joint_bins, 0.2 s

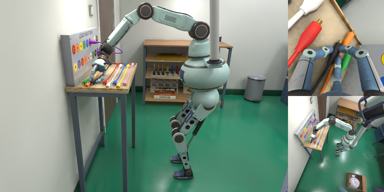R joints -6 59 73 -110 -47 117, 632 244 839, 19 72 -67, 92 10 37, 20, tips 0 -17 146, 15 9 146, -13 14 146. Torso joints 284. Base. Camera 273 1530 1245, 4 -93 -36, -100 -4 1

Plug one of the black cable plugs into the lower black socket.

128 128 128 128 128 128 7 128 134 125 121 123 124 136 124 123 128 128 128 128
